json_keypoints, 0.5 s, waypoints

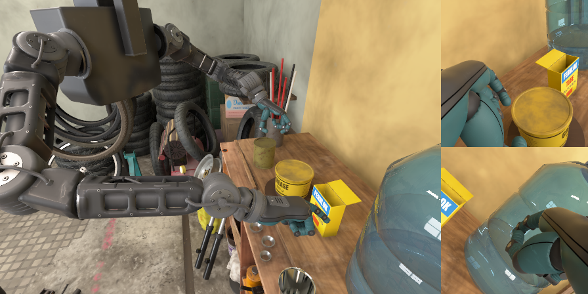R 696 -204 199, 46 7 -89, 74 53 42, 0, tips 33 78 95, 29 110 122, 6 40 64, -10 37 59. L 526 193 231, 14 -38 -91, -99 -9 -11, 29, tips 16 -17 108, 16 -77 109, 6 -44 74, -10 -40 66. Base. Camera 695 -572 622, -40 77 -50, 90 44 -4
{"right": {"points": [641.0, -212.8, 305.6, 688.5, -209.2, 195.1, 703.2, -198.7, 203.5], "thumb": [33.0, 77.9, 94.8], "index": [28.9, 109.9, 121.7], "middle": [5.7, 39.9, 64.2], "ring": [-10.1, 37.5, 58.9]}, "left": {"points": [508.7, 238.6, 340.6, 501.6, 190.4, 228.2, 549.6, 195.1, 233.7], "thumb": [15.8, -16.8, 108.1], "index": [15.7, -77.1, 109.3], "middle": [5.9, -43.6, 74.1], "ring": [-9.7, -40.2, 65.8]}, "base": [0.0, 0.0, 0.000]}

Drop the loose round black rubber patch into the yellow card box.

{"right": {"points": [640.9, -212.8, 305.6, 688.5, -209.3, 195.0, 703.2, -198.8, 203.5], "thumb": [33.0, 77.8, 94.8], "middle": [5.6, 39.5, 64.8], "ring": [-10.0, 37.5, 58.8]}, "left": {"points": [356.3, 304.4, 292.8, 335.6, 293.8, 172.6, 378.4, 270.4, 177.2], "thumb": [15.8, -16.2, 106.7], "index": [16.1, -77.3, 107.3], "middle": [5.9, -43.6, 74.3], "ring": [-9.7, -40.2, 66.0]}}
